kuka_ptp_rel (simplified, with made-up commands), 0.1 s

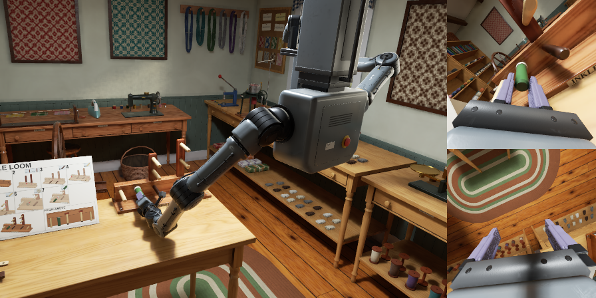R joints 7 123 -5 111 -70 31 -131, 383 -508 430, 14 5 -99, 91 -41 10, 94. L joints 25 42 -71 54 46 16 -159, 624 393 71, 98 -21 -1, -13 -60 -79, 32. Torso joints 739. Base. Camera -722 1050 836, 72 -61 -33, -63 -78 6

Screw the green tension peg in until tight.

L: PTP_REL {A1 -1.42, A2 -0.41, A3 3.52, A4 0.45, A5 -2.06, A6 1.43, A7 9.52}
L: GRIP(34.6)
